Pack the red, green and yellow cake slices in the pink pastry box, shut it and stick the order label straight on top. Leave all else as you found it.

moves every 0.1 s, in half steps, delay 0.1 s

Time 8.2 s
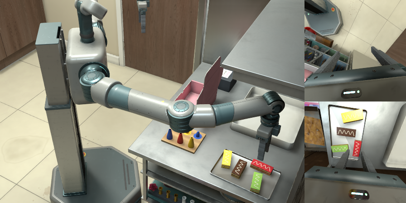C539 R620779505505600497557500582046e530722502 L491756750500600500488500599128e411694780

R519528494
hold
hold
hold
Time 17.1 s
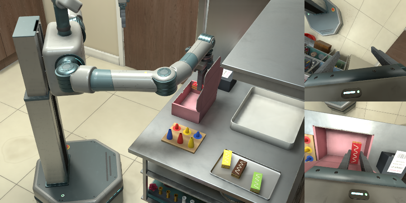C539 R568780625500600500551500586034e516722558 L461756767500600500488500599128e381694797

R500500500499500496500
R502502502497500494500
R505512505494500487500
R507526505492500485500
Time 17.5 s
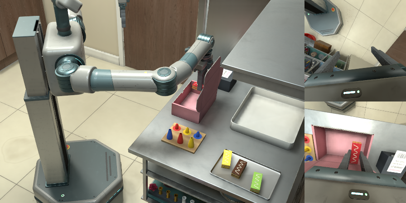C539 R569780626502600499551500586034e516722558 L461756767500600500488500599128e381694797

R505556505494500487500
R504578501
R500584500
R500572498
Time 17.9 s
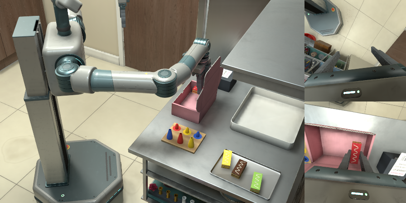C539 R570789627508600495551500586034e517725559 L461756767500600500488500599128e381694797

R498554498
R498538498
hold
R498510498500500500512
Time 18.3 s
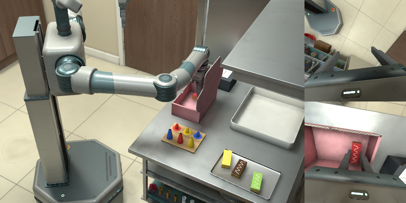C539 R570798626508600495551500586034e517730558 L461756767500600500488500599128e381694797

hold
hold
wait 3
R496486499502500500500
R496470499502500502500
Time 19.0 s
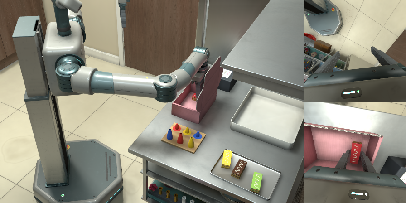C539 R570799626508600495551500586046e517731559 L461756767500600500488500599128e381694797

R496436499503500504500
R494408497505500509500
R488380486507500511500
R476374467507500511500
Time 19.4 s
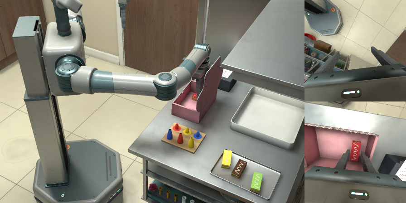C539 R569789626505600497551500586046e517725558 L461756767500600500488500599128e381694797

R454402430507500509500
R435442395e468474389
R422478369501500504500e455490363
R415496356
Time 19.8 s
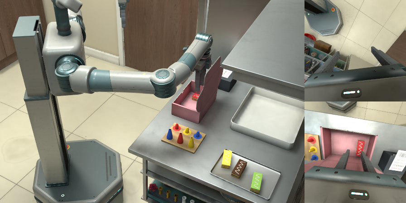C539 R564776618501600500551499586046e514720549 L461757767500600500488500599128e381694797

R412502354
R412504354
R412504354
R412506352
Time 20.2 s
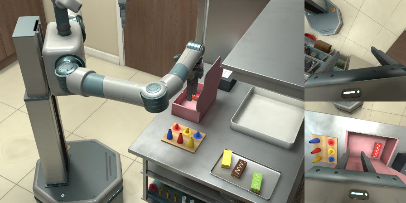C539 R550775593501600500551499586046e501721520 L461756767500600500488500599128e381694797

R416506348500504502500
R425506347500508502500
R455506349500522502500
R491504352500538502500e417508423
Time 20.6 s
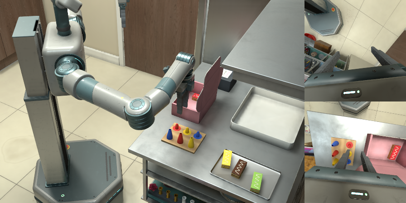C539 R538776573501600500552499585046e489723505 L461756767500600500488500599128e381694797

R534504357498556500500e446502453
R568504363498572500500e471500476
R589504368498580500500e495502495
R599504369498584500500e509502507
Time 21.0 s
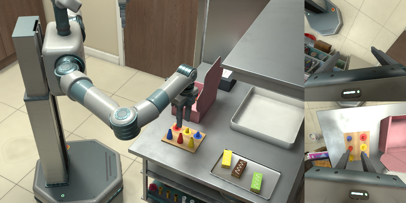C539 R541777550501600500572499569046e478724495 L461756767500600500488500599128e381694797

R603504368498586500500e524498519
R603504368498588498500
R603504368496586498500
R601502372496584498500
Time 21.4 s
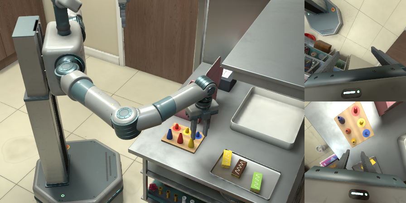C539 R557778530499600500595501530046e480724496 L461756767500600500488500599128e381694797

R593502383496578498500
R584502398496570498500
R569502414496558498500
R555500432496548498500
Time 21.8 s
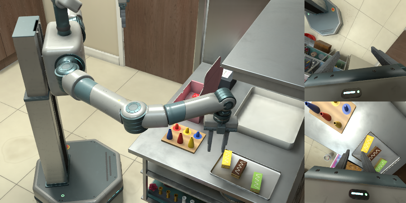C539 R573778509499600500598501482046e491723507 L461756767500600500488500599128e381694797

R539498450498534498500
R526498467498522498500
R514498482498512498500
hold
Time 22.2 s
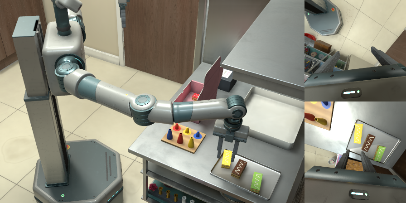C539 R580779501499600500593500464046e497722514 L461756767500600500488500599128e381694797

hold
hold
hold
hold
hold
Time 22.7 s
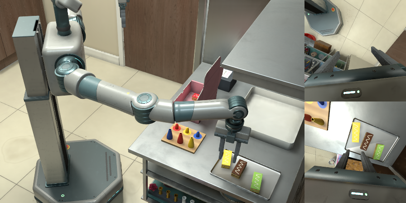C539 R580779500500600499593500463046e497722514 L461756767500600500488500599128e381694797

R498498502
R498496504
hold
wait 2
B501499500
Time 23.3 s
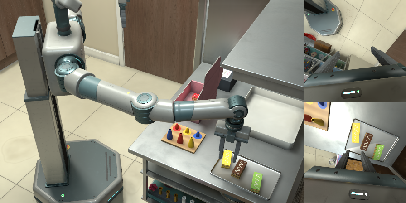C539 R581778500500600499593499463046e497722514 L461756767500600500488500599128e381694797

B507495500
R498500500 B518486500
B531476500
B540469500
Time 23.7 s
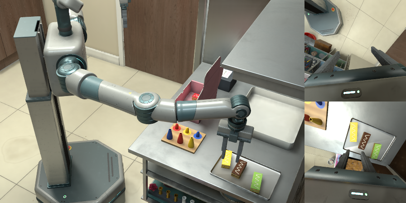C539 R587777497501600499593499463046e505722510 L467756763501600499488501599128e389694793

B544467499
B542468499
B535474500
B523482500
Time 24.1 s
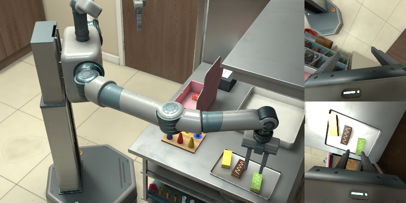C539 R606780485500600499593500463046e520722501 L487756752499600500488500599128e405694784

B510492500
hold
hold
hold
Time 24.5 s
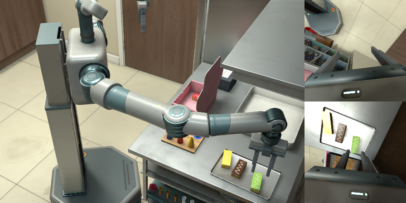C539 R609778483500600499593499463046e526722496 L490756749500600500488500599128e410694780

hold
hold
hold
hold
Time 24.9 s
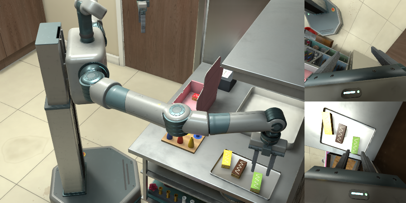C539 R610779483500600499593500463046e526722497 L491756750500600500488500599128e411694780

hold
hold
hold
R498510498
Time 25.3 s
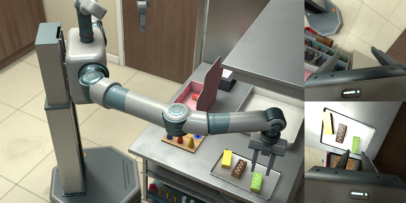C539 R610779483500600499593499463046e526722497 L490756750500600500488500599128e411694780

R497522496
R495532495500500502500
R496534498
R496526499
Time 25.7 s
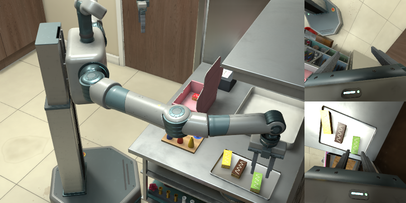C539 R610783482499600499593500463046e526724497 L490756750500600500488500599128e411694780

hold
hold
hold
hold
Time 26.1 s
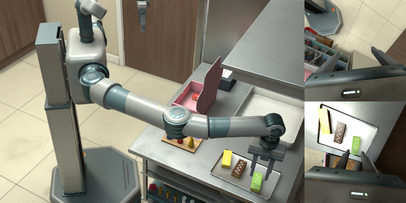C539 R609785482499600499593500463046e526725497 L490756750500600500488500599128e411694780

R499504506
R502514512
R503532521
R505550523
R504560519
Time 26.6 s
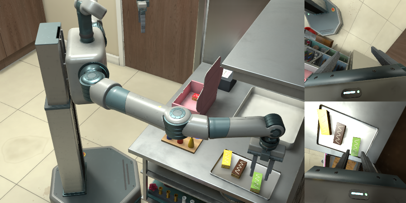C539 R610788484499600499593500463046e527727497 L490756750500600500488500599128e411694780

R501560510500500498497
R499550504
R496536499500500498497
R498520500
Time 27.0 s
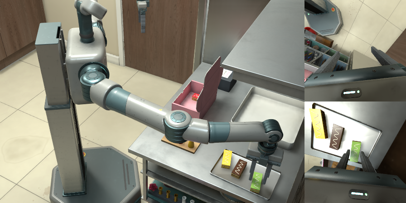C539 R611796486499600499593500463043e526731497 L490756750500600500488500599128e411694780

R498508500500500500497
hold
R498500502500500500497
hold
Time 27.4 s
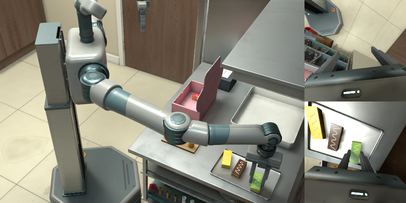C539 R611799486500600499593500463037e526732497 L490756750500600500488500599128e411694780

hold
hold
R496488499
R496474499
R498444500
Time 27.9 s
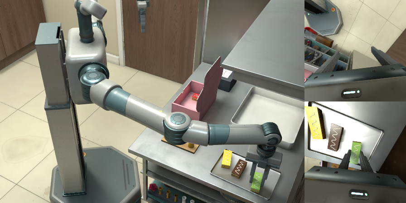C539 R611799486500600499593500463034e526732496 L490756750500600500488500599128e411694780

R498418500
R498398500
R496396501
R496412501
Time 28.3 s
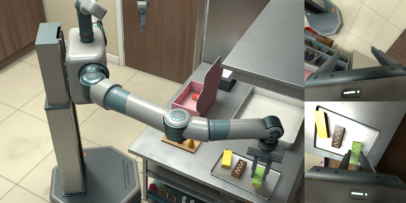C539 R611789486500600499593500463034e526727497 L490756750500600500488500599128e411694780

R498436502
R498462500
hold
hold
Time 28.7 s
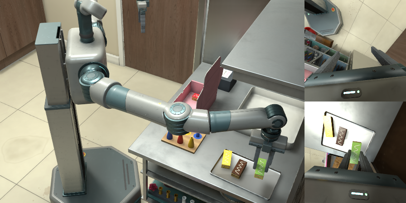C539 R611777486500600499593500463034e527721499 L490756750500600500488500599128e411694780

R496496499
hold
hold
B499501500
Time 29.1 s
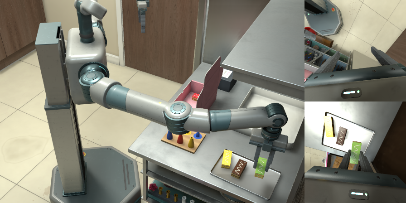C539 R611776486500600499593500463034e527721499 L490756750500600500488500599128e411694780

B493505500
B481514500
B469524500
B460531500
